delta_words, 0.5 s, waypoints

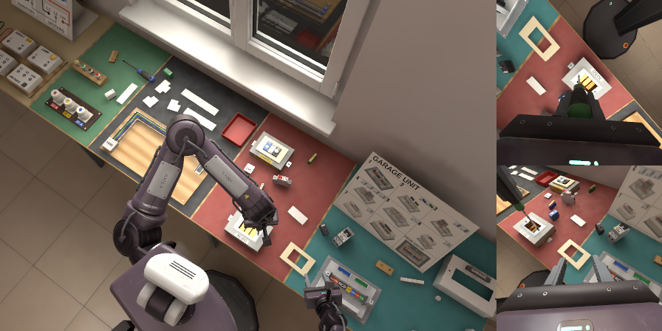R 234 1342 146, -8 70 71, 99 0 11, 50. L 46 1317 319, -1 100 1, -99 -1 -11, 29. Base. Camera 1508, 0 92 38, 100 -1 0

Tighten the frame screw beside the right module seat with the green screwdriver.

R near 1 L up 7 near 1 ccw 16 close 29 B500500500
